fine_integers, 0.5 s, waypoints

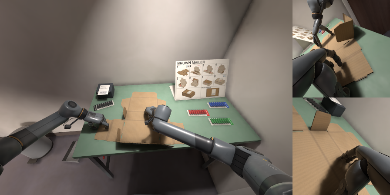R 566 -30 16, 3 0 -100, 92 39 3, 96, tips 17 -11 122, 29 106 123, 6 108 124, -18 107 121. L 510 283 10, 0 -10 -100, -8 99 -10, 37, tips 17 -9 113, 27 -82 114, 6 -44 75, -13 -40 67. Base. Head -1 45. Camera 127 -1 654, 71 -1 -70, -1 -100 0
56640,-3037,1640,17202,26020,306,9600,1719,-1095,12176,2906,10595,12350,560,10752,12431,-1798,10684,12106,50956,28258,959,1262,-31346,1510,3719,1677,-920,11337,2705,-8190,11428,560,-4387,7511,-1312,-4044,6671,0,0,0,-110,7803

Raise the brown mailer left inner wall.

56548,-3267,218,17274,26013,280,8659,1901,-712,12272,2905,10593,12350,560,10616,12564,-1797,10676,12109,51132,26842,852,1242,-31315,1623,3531,1642,-1118,11338,2749,-8203,11432,560,-4388,7521,-1315,-4038,6712,-4,0,0,-117,7805
